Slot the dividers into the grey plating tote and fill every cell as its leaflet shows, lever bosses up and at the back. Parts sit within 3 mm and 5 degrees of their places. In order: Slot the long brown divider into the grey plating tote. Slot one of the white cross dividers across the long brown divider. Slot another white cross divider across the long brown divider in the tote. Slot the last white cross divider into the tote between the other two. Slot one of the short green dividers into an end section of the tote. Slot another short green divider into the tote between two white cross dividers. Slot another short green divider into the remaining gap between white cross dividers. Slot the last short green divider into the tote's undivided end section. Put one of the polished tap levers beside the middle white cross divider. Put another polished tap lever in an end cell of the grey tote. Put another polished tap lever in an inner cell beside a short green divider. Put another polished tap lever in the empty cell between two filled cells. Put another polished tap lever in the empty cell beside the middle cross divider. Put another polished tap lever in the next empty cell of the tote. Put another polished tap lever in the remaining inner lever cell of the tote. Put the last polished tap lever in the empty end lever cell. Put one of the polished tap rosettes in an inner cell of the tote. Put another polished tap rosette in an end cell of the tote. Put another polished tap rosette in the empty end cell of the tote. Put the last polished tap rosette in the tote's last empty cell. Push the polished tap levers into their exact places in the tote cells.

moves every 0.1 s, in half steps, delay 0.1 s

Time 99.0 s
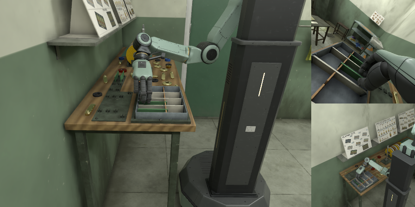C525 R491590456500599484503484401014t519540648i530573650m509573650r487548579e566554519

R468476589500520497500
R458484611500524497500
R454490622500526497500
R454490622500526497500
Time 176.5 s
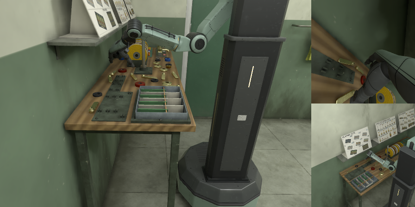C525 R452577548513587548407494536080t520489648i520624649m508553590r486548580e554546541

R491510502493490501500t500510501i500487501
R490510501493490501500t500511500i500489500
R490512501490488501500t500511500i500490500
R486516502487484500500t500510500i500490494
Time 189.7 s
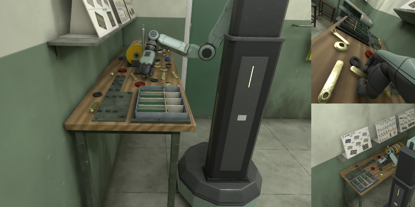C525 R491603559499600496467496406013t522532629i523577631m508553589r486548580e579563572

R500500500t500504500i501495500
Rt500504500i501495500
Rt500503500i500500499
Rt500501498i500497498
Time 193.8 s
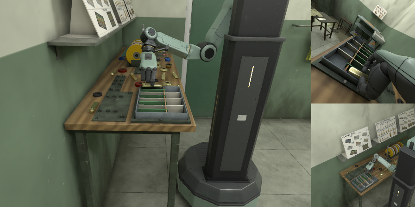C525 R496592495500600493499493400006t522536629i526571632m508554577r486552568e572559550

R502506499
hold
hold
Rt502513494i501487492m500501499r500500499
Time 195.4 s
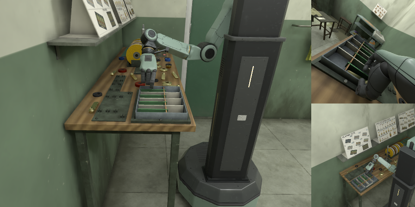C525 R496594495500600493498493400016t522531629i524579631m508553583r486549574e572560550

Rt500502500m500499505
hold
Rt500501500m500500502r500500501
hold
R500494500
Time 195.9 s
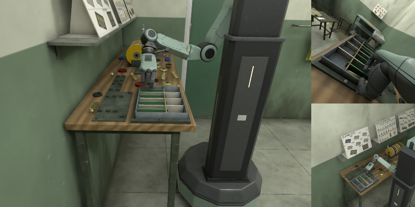C525 R496594495500600493498493400013t522533629i523579631m508552589r486548579e572560550

R500488500
R500480500
R501476502
R501484502
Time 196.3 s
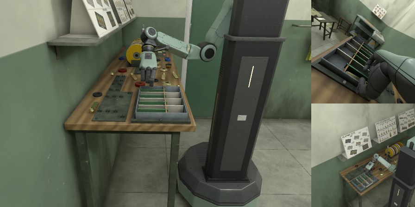C525 R496591495500600493498493400013t522533629i523579631m508552590r486549579e572559550

hold
hold
R491500518498508494500t500498500i500502500
R481500540495516491500t500495500i499505500
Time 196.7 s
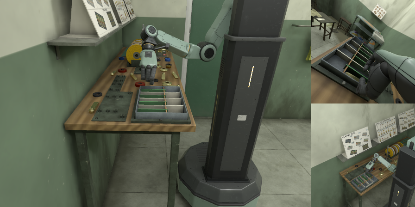C525 R496589495500600493498493400013t522533629i523579631m508552590r486549579e571559550

R472502560494524490500t500493500i499506500
R466506575495534488500t500495500
R458508590497544490500
R454512604499550493500
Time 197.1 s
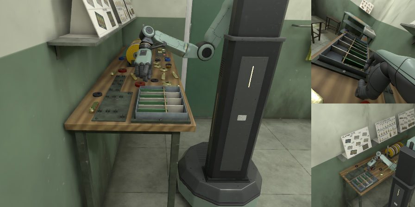C525 R490590509507599488475490404023t522527629i522585631m508552590r486549579e571559556

R454514610503554495500
R455516608507556499500
R454518607510558502500
R455518605512558505500
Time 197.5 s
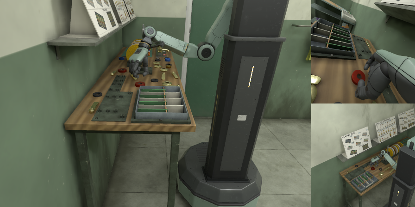C525 R479593533505599487438493422023t522527629i522585631m508552590r486549579e574561564

R459518597512554505500
R463516586512546505500
R470512570512538505500
R477510553511530504500
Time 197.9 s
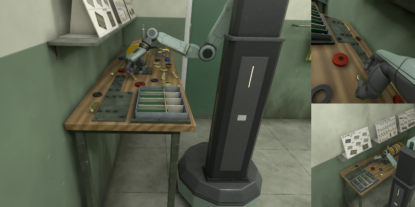C525 R470597554499600494413496450023t522527629i522585631m508552590r486549579e577563567

R484506534507520502500
R490504519504510502500
R496502508
R500500503501502502500
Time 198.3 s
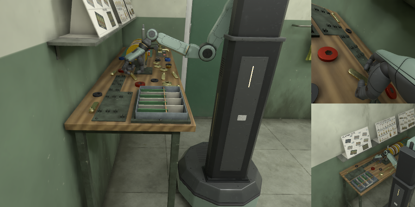C525 R467598561497600498408497462023t522527629i522585631m508552590r486549579e578563568

hold
hold
R500510500t500502500i500498500
R499520498t500505500i501495500
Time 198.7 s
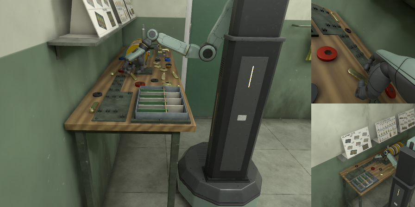C525 R467598561497600498407496462023t522527629i522585631m508552590r486549579e578563568

R499520498i501495500
R500514500t500504500i501495500
R500510500i500495500
R500506500t500502500i500495500
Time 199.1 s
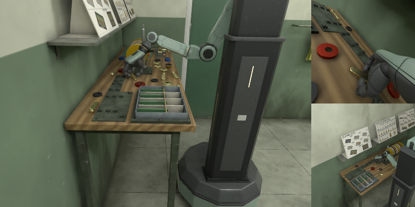C525 R467603561497600498407496462015t522532629i523579631m508552590r486549579e579563568

Rt500502500i501495500
Rt500503500i501495500
Rt500504500i501495500
Rt500504500i500495500
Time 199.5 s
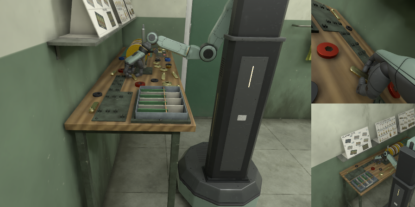C525 R467603561497600498407496462009t522535629i524573631m508552590r486549579e579564568

Rt500504500i500500499
Rt500502498i500496498m500500499
Rm500500497r500500498
Rt500503498i501494498m500500496r500500497
Ri501494498m500500496r500500496
Rt500505498m500500497
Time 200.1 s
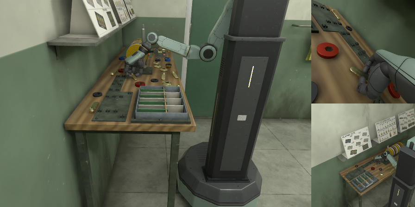C525 R467603561497600498407496462007t522536629i524572631m508553587r486549578e579563568

Ri501493497m500500497r500501497
Rt500506497m500500497
Rt501507497i502492496r500501498
hold
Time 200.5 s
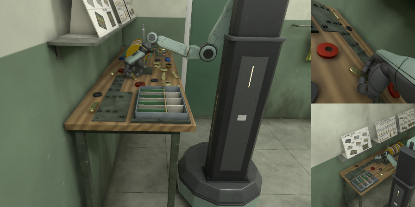C525 R467603561497600498407496462006t522536629i524571631m508553582r486550573e579563568

Rt501508497i502491496m500500498r500501498
hold
R502498499t500509496i501490495m500501498r500500498
R503482495500496500500
R507466486500490503500t501512495i502488494m500500498r500500498
R516462466495478509500
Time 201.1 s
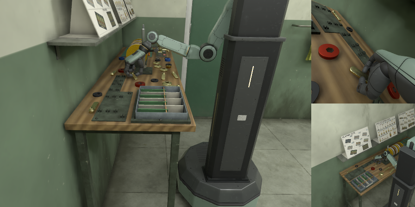C525 R468600560496600498408496460007t522536629i524571631m508554579r486550571e579564568

R526470441492464512500t501513494i502487493m500500498r500501498
R536474415489458512500
R542474397488458507500
R542472389488466502500
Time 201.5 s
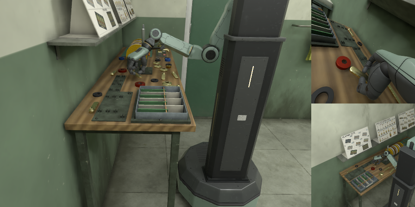C525 R474594545490599490422486438007t522536629i524571631m508553577r486551568e582565566

R544468385491474495500t501514493i503486492m500501499r500501499
R543468383491482489500
R540468383491484486500
R539474381495478488500
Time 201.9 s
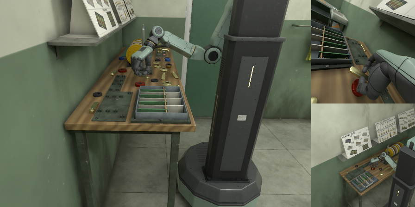C525 R483588519496598483434484426007t522536629i524571632m508554576r486552568e583565561

R539480381498468491500
R539494381503456497500
R534504385507446505500
R528512406508444509500
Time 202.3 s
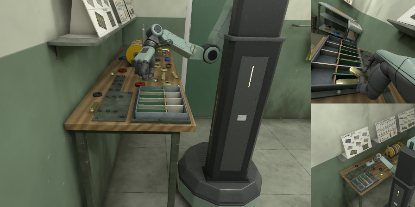C525 R491585497504599484452488413007t522536629i525571632m508554576r486552567e577562553

R520514428506448510500
R514514449505458509500
R510512465504468507500
R508508478502478506500
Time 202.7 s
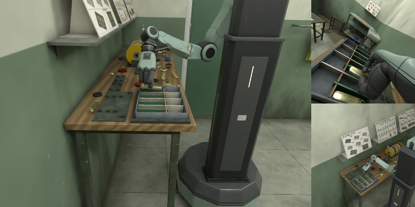C525 R496589479502600492491492401007t522536629i525571632m508554576r486552567e570558545

R504504486503488503500
R502500493501494502500
hold
hold
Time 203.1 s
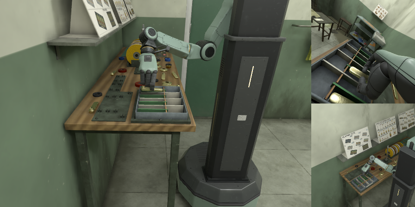C525 R496590477500600493500493400007t522536629i525571632m508554576r486552567e568556542

R498508501
R498518501
R498518501
R500514500
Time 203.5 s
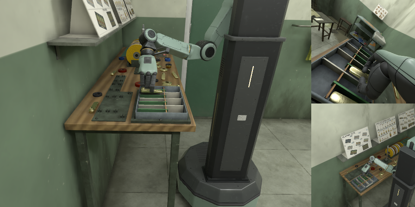C525 R496592477500600493500493400007t522536629i525571632m508554576r486552567e569556543

R501510502
R501508502
hold
hold
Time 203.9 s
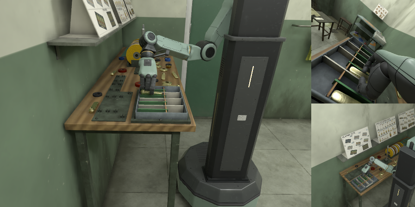C525 R496595477500600493500493400007t522536629i525571632m508554576r486552567e569557543

hold
hold
R500498500
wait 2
R500500500t501509497i501492496
Rt500501499i500498499
Rt500499500i500501500
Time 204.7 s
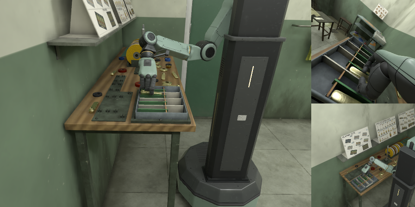C525 R496595477500600493500493400007t522536629i524571632m508554576r486552567e569557543

hold
Rt500498500i500502500
Rt500497500i499506500m500499505r500498505
Rt500494499i499509499m500498509r500499506
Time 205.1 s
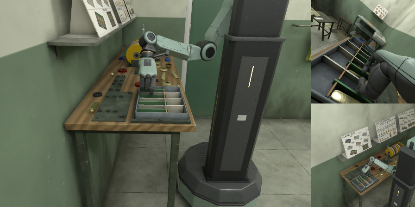C525 R496595477500600493500493400010t522535629i524572632m508554577r486552568e569557543

Rt500496500m500498509r500499506
Rt500499499i499504499m500500507r500499506
Rt500502500m500500504r500498505
Rr500498505
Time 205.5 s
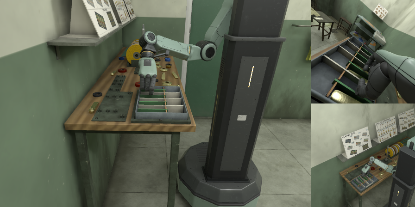C525 R496595477500600493500493400017t522531629i523581630m508552587r486550576e569557543

Rm499500502
hold
Rm500500501
R501494504500502500500
R504478515500508500500
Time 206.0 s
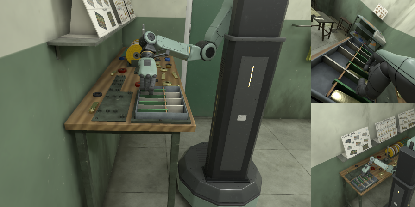C525 R496595477500600493500493400015t522532629i523581630m508552590r486548580e569557543

R509470532501518502500
R515480561501534504500
R520490585501550504500
R525496602501558504500
